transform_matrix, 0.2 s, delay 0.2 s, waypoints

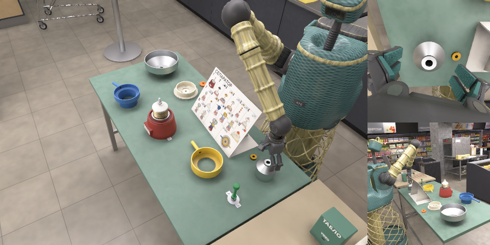R 556 37 123, -1 0 -100, -64 -77 0, 112. Base. Camera 1439 263 1192, -54 -45 -71, -65 76 0
matrix: 0.771 -0.637 -0.008 0.556 -0.637 -0.771 0.001 0.037 -0.007 0.004 -1.000 0.123; gripper: 0.112
base: 0.000 0.000 0.000

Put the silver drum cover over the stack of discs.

matrix: 0.766 -0.643 0.003 0.559 -0.643 -0.766 0.001 0.043 0.002 -0.002 -1.000 0.111
